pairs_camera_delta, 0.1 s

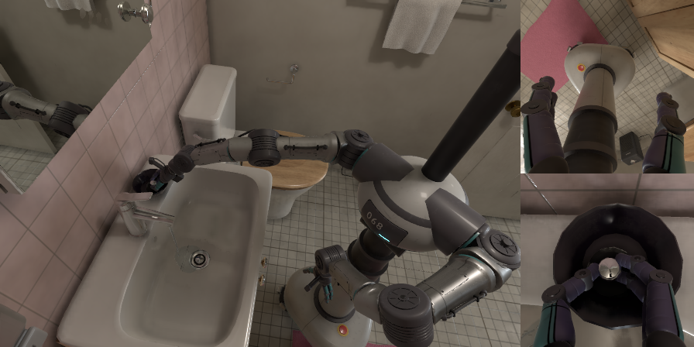R -329 32 922, -73 43 52, 2 -76 65, 10, tips 0 -11 95, 8 12 96, -8 8 95. L 164 322 865, -6 65 76, -60 -63 49, 83, tips 0 50 96, 8 -49 97, -8 -49 97. Camera 1610, 6 -65 -76

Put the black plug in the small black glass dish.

R: position x=+0 y=+0 z=+0 grip=-10 thumb thumb_x=+0 thumb_y=+6 thumb_z=-3 index index_x=+0 index_y=-6 index_z=-2 middle middle_x=+0 middle_y=-5 middle_z=-2 | L: position x=+0 y=+0 z=+0
